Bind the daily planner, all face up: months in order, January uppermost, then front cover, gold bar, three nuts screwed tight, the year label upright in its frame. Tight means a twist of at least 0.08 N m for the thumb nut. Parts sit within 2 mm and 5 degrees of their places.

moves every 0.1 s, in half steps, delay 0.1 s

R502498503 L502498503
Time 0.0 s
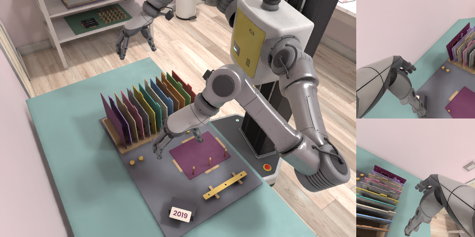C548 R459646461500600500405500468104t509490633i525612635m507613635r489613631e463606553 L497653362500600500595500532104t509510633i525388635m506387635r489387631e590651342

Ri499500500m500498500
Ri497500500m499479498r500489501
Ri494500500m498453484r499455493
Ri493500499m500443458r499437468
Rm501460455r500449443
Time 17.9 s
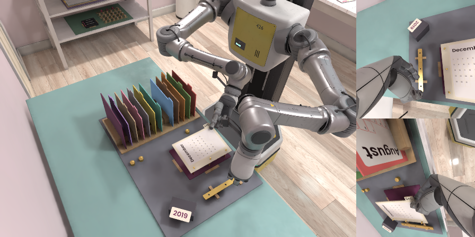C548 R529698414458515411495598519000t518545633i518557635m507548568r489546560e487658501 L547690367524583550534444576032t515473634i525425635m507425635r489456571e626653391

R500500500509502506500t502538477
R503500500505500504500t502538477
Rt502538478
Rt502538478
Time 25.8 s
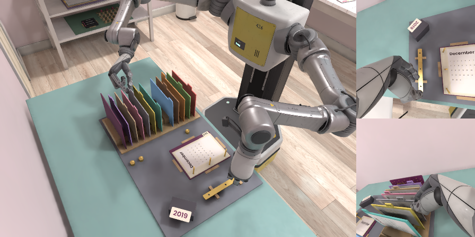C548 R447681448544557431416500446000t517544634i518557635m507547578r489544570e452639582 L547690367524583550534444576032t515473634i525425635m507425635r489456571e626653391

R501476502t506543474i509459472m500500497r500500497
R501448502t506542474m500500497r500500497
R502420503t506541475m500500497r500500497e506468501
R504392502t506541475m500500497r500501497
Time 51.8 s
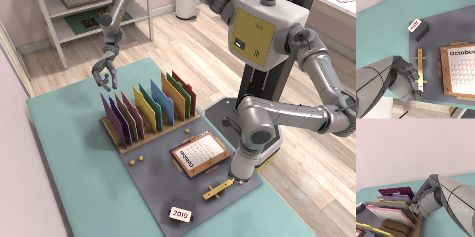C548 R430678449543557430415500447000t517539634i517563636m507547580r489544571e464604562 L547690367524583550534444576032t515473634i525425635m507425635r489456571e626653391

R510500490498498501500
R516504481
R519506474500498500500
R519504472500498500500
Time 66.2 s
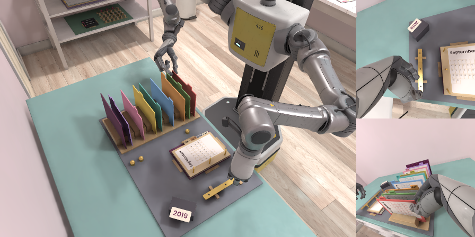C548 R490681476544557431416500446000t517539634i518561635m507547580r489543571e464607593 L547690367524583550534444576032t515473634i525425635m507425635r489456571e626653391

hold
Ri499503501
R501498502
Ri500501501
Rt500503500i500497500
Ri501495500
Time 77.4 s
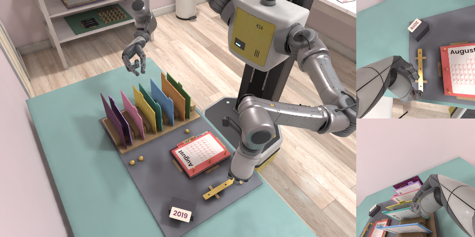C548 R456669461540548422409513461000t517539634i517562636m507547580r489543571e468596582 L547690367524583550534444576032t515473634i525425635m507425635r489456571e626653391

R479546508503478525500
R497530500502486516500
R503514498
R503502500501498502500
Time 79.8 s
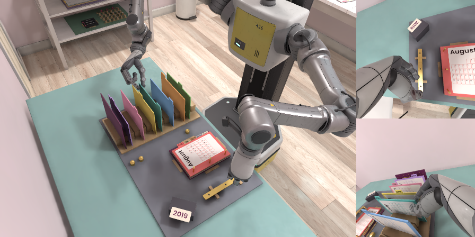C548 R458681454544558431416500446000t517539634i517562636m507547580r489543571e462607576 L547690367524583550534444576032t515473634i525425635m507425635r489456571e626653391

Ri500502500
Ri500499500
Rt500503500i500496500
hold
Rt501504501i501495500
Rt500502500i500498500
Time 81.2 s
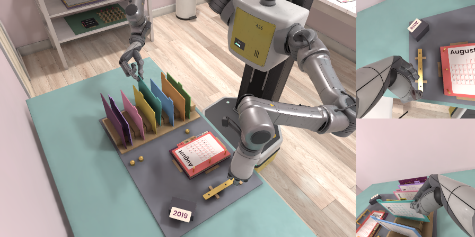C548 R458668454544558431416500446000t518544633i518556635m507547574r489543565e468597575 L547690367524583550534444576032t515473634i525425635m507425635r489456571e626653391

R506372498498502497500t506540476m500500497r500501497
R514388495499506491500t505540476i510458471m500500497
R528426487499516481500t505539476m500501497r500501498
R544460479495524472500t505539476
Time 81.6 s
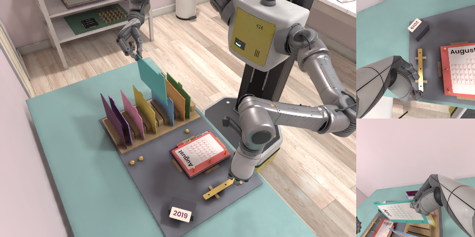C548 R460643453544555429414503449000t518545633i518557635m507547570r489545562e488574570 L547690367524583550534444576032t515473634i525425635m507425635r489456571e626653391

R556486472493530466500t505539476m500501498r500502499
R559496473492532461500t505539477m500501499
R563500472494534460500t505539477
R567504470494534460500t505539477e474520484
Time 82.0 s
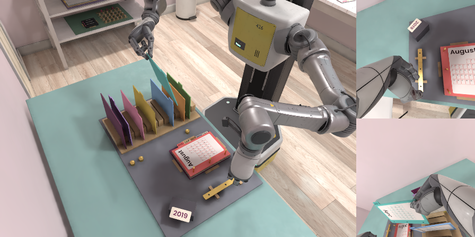C548 R471640446539540417408525469000t518545633i518557635m507549568r489547560e494569567 L547690367524583550534444576032t515473634i525425635m507425635r489456571e626653391

R573508468492532461500t505539477e465530476
R573514468491532460500t505539477e473530458
R574518467491532460500t505539477e489522439
R577520463492532461500t505539477e503516424
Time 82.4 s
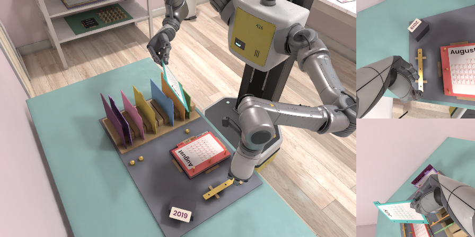C548 R486642438526525407414550489000t518545633i518557635m507549568r489547560e489574563 L547690367524583550534444576032t515473634i525425635m507425635r489456571e626653391

R578524461492534461500t505539477e514514416
R578526461491534460500t505539477e523516412
R577536463491534460500t505539477e525520408
R573550465494534460500t505539477e526528403
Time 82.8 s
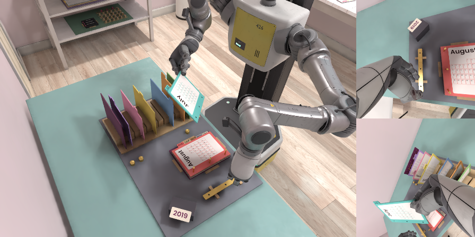C548 R502647429508515401431573505000t518545633i518557635m507549568r489547560e492576546 L547690367524583550534444576032t515473634i525425635m507425635r489456571e626653391

R572562466492532461500t505539477e527538400
R570572467491532460500t505539477e527548400
R567578467491532460500t505539477e529556403
R564580469492532461500t505539477i510457470
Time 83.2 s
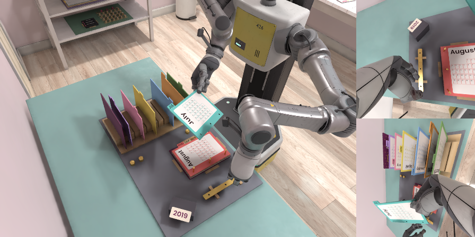C548 R516661421487510401458590515000t518545633i518557635m507549568r489547560e498583526 L547690367524583550534444576032t515473634i525425635m507425635r489456571e626653391

R553584474494530465500t505539477
R542588480494528467500t505539477
R532590487493524470500t505539477e512572437
R526584491493520473500t505539477e510568449
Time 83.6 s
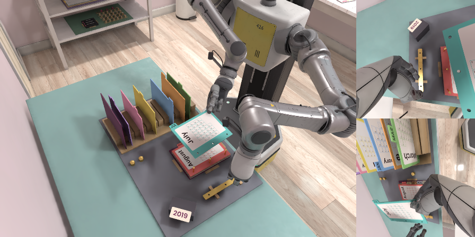C548 R526680415468512406486598517000t518545633i518557635m507549568r489547560e503597508 L547690367524583550534444576032t515473634i525425635m507425635r489456571e626653391

R518562494496516481500t505539477
R510540497496510488500t505538477
R506516501498504494500t504538477
R502504503t504538477
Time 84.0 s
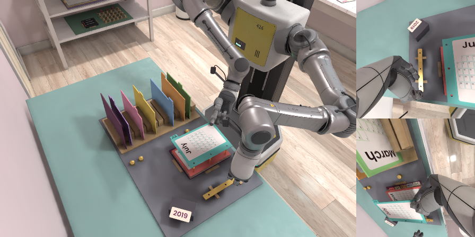C548 R529692414459513410500599515000t518545633i518557635m507549568r489547560e505608500 L547690367524583550534444576032t515473634i525425635m507425635r489456571e626653391

Rt504539477
R500498503t504538477
Rt504538477
Rt504538477
Rt504538477
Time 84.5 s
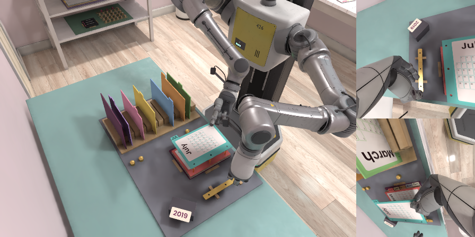C548 R529693414460514410501599515000t518545633i518557635m507549568r489547560e504609500 L547690367524583550534444576032t515473634i525425635m507425635r489456571e626653391

Rt504538477
Rt504538477
Rt504538477
Rt504538477
R498498504t504538477
Rt504538477
Rt504538478
Rt504538478
Rt504538478
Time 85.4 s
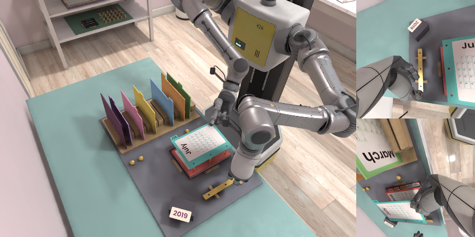C548 R529693414460514410501599515000t518545633i518557635m507549568r489547560e504608500 L547690367524583550534444576032t515473634i525425635m507425635r489456571e626653391

R502500503t504538477
R502504503501500502500t504538477
R501506504t504538478
R500508503t504538478
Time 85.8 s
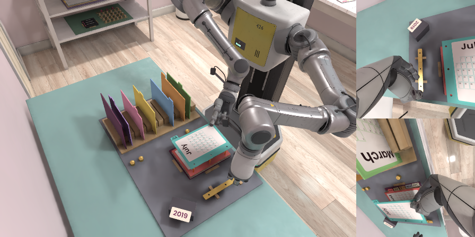C548 R529694414460514410500599516000t518545633i518557635m507549568r489547560e505609500 L547690367524583550534444576032t515473634i525425635m507425635r489456571e626653391

R500508503t504538477
R500506503500500500500t504538477
R501504504t504538477
R503506505t504538478
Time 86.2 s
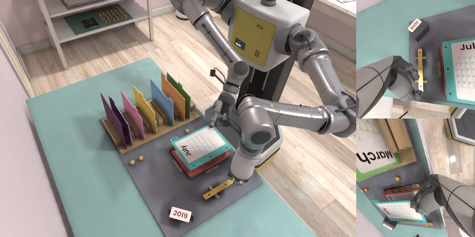C548 R529695414460515410500599516000t518545633i518557635m507549568r489547560e505610499 L547690367524583550534444576032t515473634i525425635m507425635r489456571e626653391

R502504503t504538478
R498502501t504538477
R497502502501500502500t504538477
R500502503t504538477i510456469
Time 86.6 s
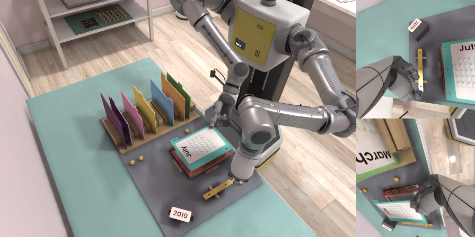C548 R529697414460515410500599516000t518545633i518557635m507549568r489547560e505611499 L547690367524583550534444576032t515473634i525425635m507425635r489456571e626653391

R502500503504500502500t504538477
R504500502506500505500t504538478
R503500500509500506500t504538478
R503500500510500507500t504538478
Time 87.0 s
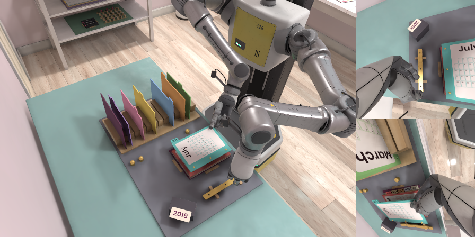C548 R529698414459517410497598520000t518545633i518557635m507549568r489547560e506611498 L547690367524583550534444576032t515473634i525425635m507425635r489456571e626653391

R500500500510500507500t504538478
R500500500509500506500t504538478
R501500502505500504500t504538478
Rt504538478
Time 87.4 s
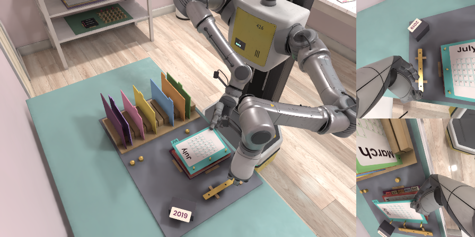C548 R529698414458522412493596527000t518545633i518557635m507549568r489547560e508611497 L547690367524583550534444576032t515473634i525425635m507425635r489456571e626653391

Rt504538478
Rt504538478
Rt504538478
Rt503538478
Rt503538478
Rt501521491i505475488
Rt500501500i500499500
Rt500500499i500501500
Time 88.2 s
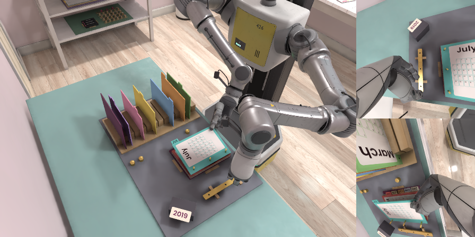C548 R529698414458522412492596528000t518544633i518557635m507549568r489547560e508612496 L547690367524583550534444576032t515473634i525425635m507425635r489456571e626653391

Ri500501500
Rt500500499
Ri500500499
Rt500498500i500502499
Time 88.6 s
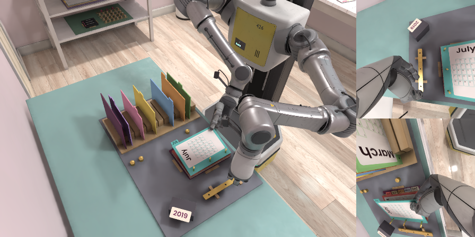C548 R529698414458522412492596527000t517542633i518559636m507549568r489547560e508612496 L547690367524583550534444576032t515473634i525425635m507425635r489456571e626653391

hold
R502498506i500502500
R504498509e506496498
R507496517
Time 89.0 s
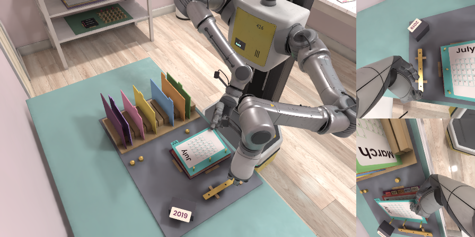C548 R529698414458522412492596527000t517541633i518562635m507549568r489547560e508611496 L547690367524583550534444576032t515473634i525425635m507425635r489456571e626653391

R513492528501500502500t500501500i500499500
R509476533501496504500
R497448534503490510500
R483418534503482518500m500500501
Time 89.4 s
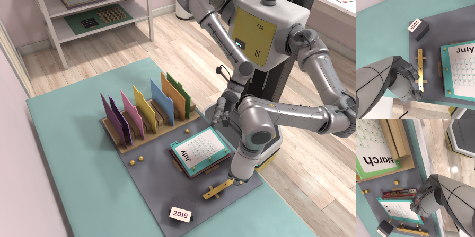C548 R531695419460521411489596528000t517541633i518562635m507549568r489547560e509607498 L547690367524583550534444576032t515473634i525425635m507425635r489456571e626653391

R470392534505476524500t500499501i500501500m500499505r500498504e484420563
R461388535507472530500t500498501m500499504r500499506e480418576
R454400535506470533500t499498501i499501500m500499507r500499506e477430578
R448420537504468534500m500500505r500499506e473442579
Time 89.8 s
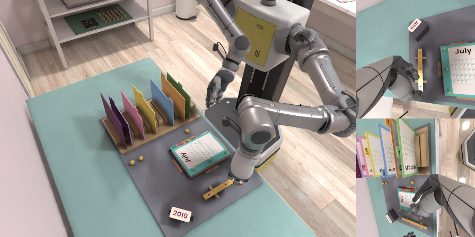C548 R525674426473519405467590527000t517540634i518562635m507548572r489545565e506591511 L547690367524583550534444576032t515473634i525425635m507425635r489456571e626653391

R443436541506466535500m500501504
R441448545507464537500t500499500m500500502r500499503
R439456546507466537500m500500502
R440468550507466537500m500500502e468476582
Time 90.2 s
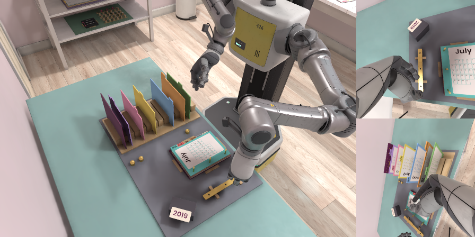C548 R514661434494519402439577518000t517539634i517562635m507548577r489544570e499580529 L547690367524583550534444576032t515473634i525425635m507425635r489456571e626653391

R439484559507464537500m500500502r500500501e466484583
R438494564508464536500e460492585
R436502568507466534500m500499501e457500587
R436506568506466535500e461506589
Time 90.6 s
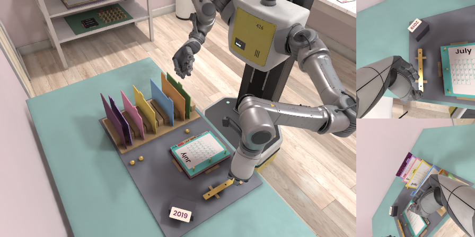C548 R501658447514526404418557503000t517538634i517562635m507547579r489544571e491576548 L547690367524583550534444576032t515473634i525425635m507425635r489456571e626653391

R436508568507466537500e460514595
R437510570507464537500e446534607
R433516572507464534500e436556620
R430528574507466534500e440572622
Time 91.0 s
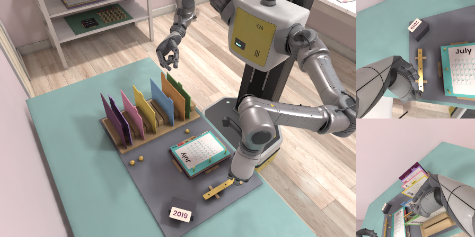C548 R489661461531536412408533481000t517538634i517562635m507547580r489544571e482579570 L547690367524583550534444576032t515473634i525425635m507425635r489456571e626653391

R430538574507466537500e450576616
R444546562506464535500e460574592
R460552543504466534500e466566556
R477552523505472528500e471554525
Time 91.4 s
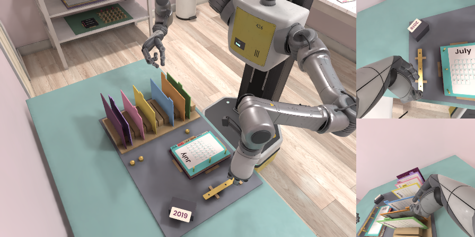C548 R476670475541550424410511458000t517538634i517562635m507547580r489544571e471595594 L547690367524583550534444576032t515473634i525425635m507425635r489456571e626653391

R493538505504480519500e476542505
R502522499501488512500e484528494
R503508500501496504500e493512493
hold
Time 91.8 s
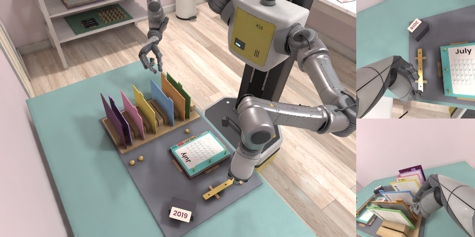C548 R474678477544557431415500447000t517538634i517562635m507547580r489544571e467603598 L547690367524583550534444576032t515473634i525425635m507425635r489456571e626653391

hold
hold
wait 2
R505500494
R511502487498498501500
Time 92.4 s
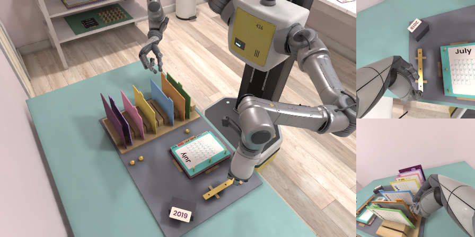C548 R474678477544557431415501447000t517538634i517562635m507547580r489544571e467604598 L547690367524583550534444576032t515473634i525425635m507425635r489456571e626653391

R515504480e483522480
R517506473e480528475
R517506473500498500500e480528472
R517504476e483528476
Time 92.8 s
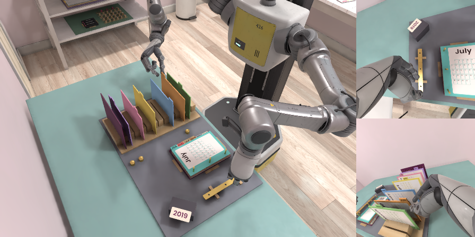C548 R477680472544557431416500446000t517538634i517562635m507547580r489544571e464607594 L547690367524583550534444576032t515473634i525425635m507425635r489456571e626653391

R514502485e486524483
R507502493
R503500498
hold
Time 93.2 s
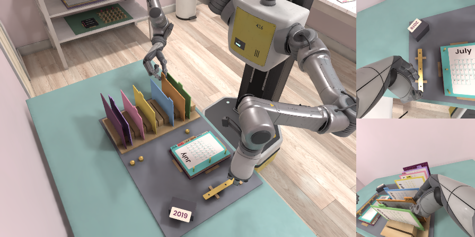C548 R479681468544558431416500446000t517538634i517562635m507547580r489544571e461611591 L547690367524583550534444576032t515473634i525425635m507425635r489456571e626653391

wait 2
Rt500502500i500498500
Rt501504500i501496500
hold
Rt500504500i500496500
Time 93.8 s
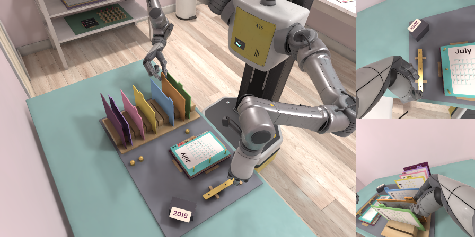C548 R479681468545557431416500446000t517540634i517561635m507547580r489544571e461611590 L547690367524583550534444576032t515473634i525425635m507425635r489456571e626653391

Rt500504500i500496500
Rt500507497i501492497r500500499
Rt503524489i505476488m500500497r500500497
Rt505539478i508463476
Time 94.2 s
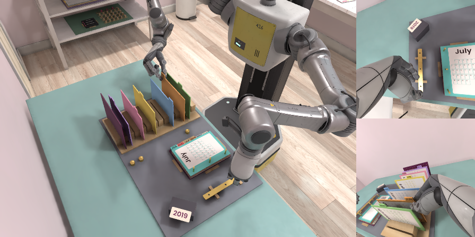C548 R479681468545557431416500446000t517542634i518558636m507547580r489544571e461611590 L547690367524583550534444576032t515473634i525425635m507425635r489456571e626653391

Rt506542475i509461473m500500496r500500497
Rt506542475i509461473m500500497r500500497
R502492503t506542475m500500497r500500497
R502484503t505541475m500500497r500500497
R501464502t505541475m500500497r500501497
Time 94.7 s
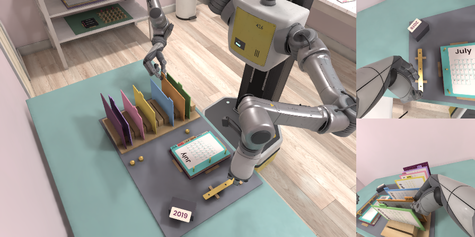C548 R479680468544557431416500446000t518544633i518556635m507547574r489544566e461611590 L547690367524583550534444576032t515473634i525425635m507425635r489456571e626653391

R501436502t505541475m500500497r500501497
R501406502t505540475i509460472m500500497r500501497
R502382503t505540475m500500497
R506374501499500498500t505540475m500501498r500501498
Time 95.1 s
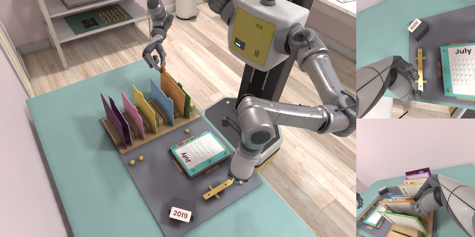C548 R479668468544557431416500446000t518545633i518557635m507547571r489545562e467601593 L547690367524583550534444576032t515473634i525425635m507425635r489456571e626653391

R508380494499504496500t505539476i509459472m500501498
R514402485498512487500t505539477m500501499r499501499
R523438474495520476500t505539477
R534476466494526467500t504539477e467530484
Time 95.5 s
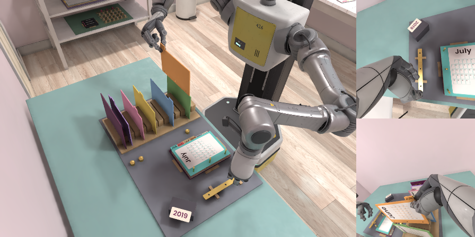C548 R481644467544554429414503449000t518546633i518558635m507548568r489546560e488575590 L547690367524583550534444576032t515473634i525425635m507425635r489456571e626653391

R538496463493532463500t504539477
R541496461492534461500t504539477
R549496458492534461500t504539477
R552502456492534461500t504539477e493502421
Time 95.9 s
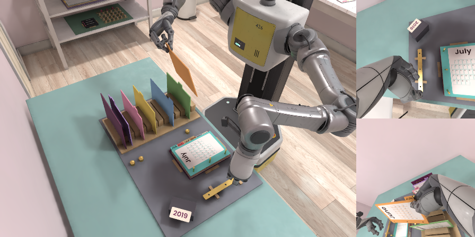C548 R488640458539540417408525469000t518546633i518558635m507548568r488546560e481581585 L546690367524583550534444576032t515473634i525425635m507425635r489456571e626653391

R552510453492534461500t504539477i509458471e501498408
R553516450491534460500t504539477e507500399
R552522448491534460500t504539477e510506394
R554522449492534461500t504539477e517508392
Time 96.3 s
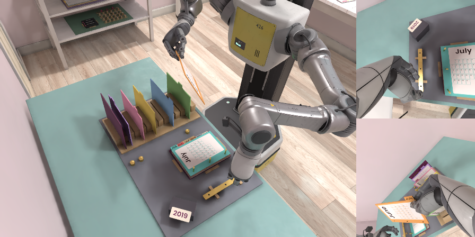C548 R499642447527526407414550489000t518546633i518558635m507548568r488546560e481580567 L547690367524583550534444576032t515473634i525425635m507425635r489456571e626653391

R556522448492534461500t504539477e522512393
R556530448492534461500t504538477e527518393
R554544452491534460500t504538477e527528393
R552556453491534460500t504538477e527540393
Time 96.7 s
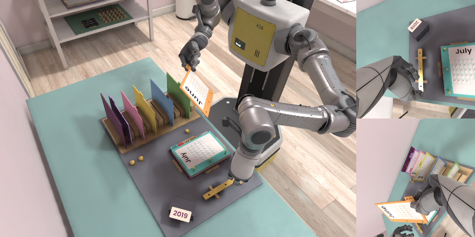C548 R510647435508516402431572506000t518546633i518558635m507548568r488546560e486582545 L547690367524583550534444576032t515473634i525425635m507425635r489456571e626653391

R551568454492534461500t504538477e525552394
R548576454492534461500t504538477e526560398
R547578456492532461500t504538477e526566405
R542582463492530464500t504538477e523570415
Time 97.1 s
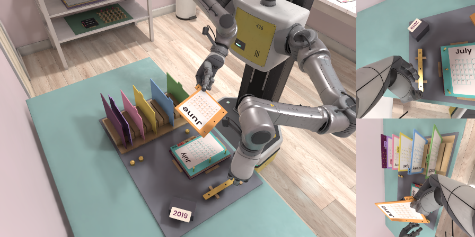C548 R520661424486511402458589516000t518546633i518557635m507548568r488546560e492592523 L547690367524583550534444576032t515473634i525425635m507425635r489456571e626653391

R535586470493528466500t504538477e517576427
R527588479494526467500t504538477e510578439
R520590483493524470500t504538477e507578448
R513576488494518477500t504538477
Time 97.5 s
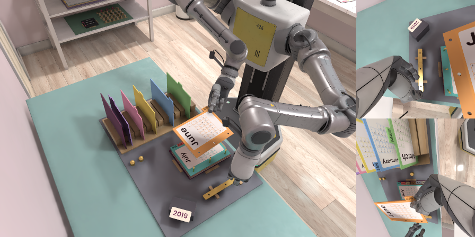C548 R527680416468512406486597517000t518546633i518558635m507548568r488546560e496607507 L547690367524583550534444576032t515473634i525425635m507425635r489456571e626653391

R510552493497512485500t504538477
R504528499499506491500t504538477
Rt504538477
R501500504t504538477
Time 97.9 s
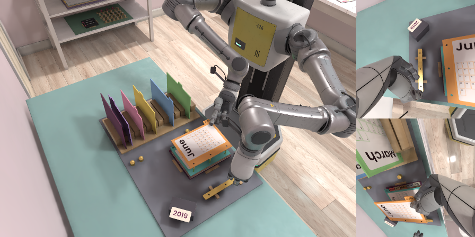C548 R529692414460514410500599515000t518546633i518558635m507548568r488546560e497617501 L547690367524583550534444576032t515473634i525425635m507425635r489456571e626653391

R500496503500500500500t504538477
Rt503538477
Rt503538477i509458470
Rt503538477
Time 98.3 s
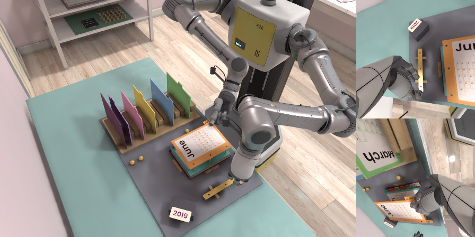C548 R529693414460514410500599516000t518546633i518557635m507548568r488546560e497618501 L547690367524583550534444576032t515473634i525425635m507425635r489456571e626653391

Rt503538477
Rt503538478
R502500503t503538478
R502504503498500501500t503538478
